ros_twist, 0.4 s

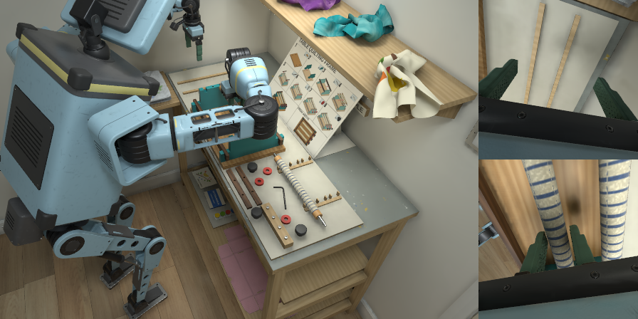R 533 -144 121, 0 0 -100, 94 -34 0, 33. L 624 216 171, 0 0 -100, 29 96 0, 110. Base. Camera -256 -940 992, 50 49 -71, 72 -69 3

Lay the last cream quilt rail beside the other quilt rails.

right_twist: {linear: {x: 0.000, y: 0.000, z: 0.018}, angular: {x: 0.00, y: 0.00, z: 0.00}}
right_gripper: {position: 0.038}
left_twist: {linear: {x: 0.000, y: 0.000, z: 0.000}, angular: {x: 0.00, y: 0.00, z: 0.00}}
left_gripper: {position: 0.110}
cmd_vel: {linear: {x: 0.000, y: 0.000}, angular: {z: 0.000}}
